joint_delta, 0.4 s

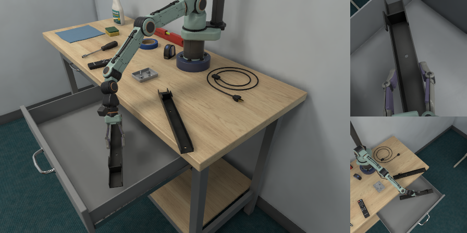R joints 39 91 7 43 -24 23 138, 532 -250 816, 57 16 -81, 27 -96 0, 41. Camera 1168 29 1435, -79 -8 -60, -10 100 -1

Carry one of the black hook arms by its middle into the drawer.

R496598510446511465468460
